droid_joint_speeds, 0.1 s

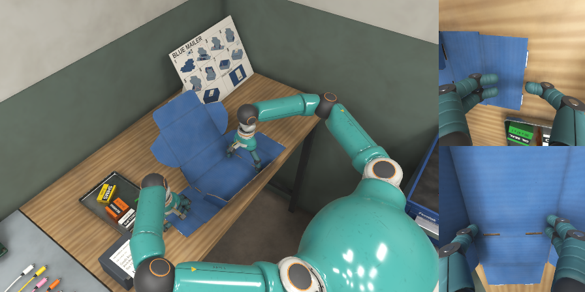R joints 118 56 -70 95 97 -95 63, 535 -105 18, 0 1 -100, 100 6 0, 115, tips 0 -66 145, 12 65 146, -12 65 147. L joints 137 84 -106 102 119 -70 -50, 523 244 18, 0 -23 -97, -2 97 -23, 39, tips 0 29 129, 12 -28 131, -12 -28 130. Torso joints 342. Base. Camera -53 616 1053, 49 -49 -72, -71 -70 0

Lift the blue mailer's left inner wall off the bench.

[0.00, 0.00, 0.00, 0.00, 0.00, 0.00, 0.00, 0.12, 0.000, 0.000, 0.000, 0.000, 0.000, 0.000, 0.000, 0.000, 0.000, -0.09, -0.02, -0.01, 0.05, -0.06, 0.11, 0.03, 0.69, 0.000, 0.000, 0.000, 0.000, 0.000, 0.000, 0.000, 0.000, 0.000, 0.000, 0.000, 0.000, 0.00]
